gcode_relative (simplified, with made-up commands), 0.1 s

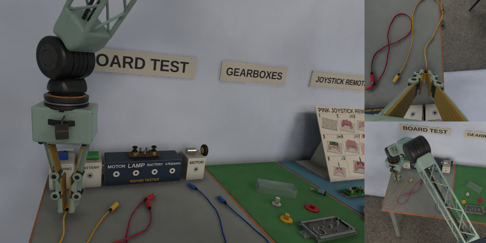R 641 -650 43, 0 0 -100, 98 -21 0, 11. Base. Camera 603 -48 416, -35 -90 -25, -94 34 11

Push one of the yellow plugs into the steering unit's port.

G91 G1 X5.3 Y-18.2 Z2.8 A0.3 B0.0 C3.1 S0.2
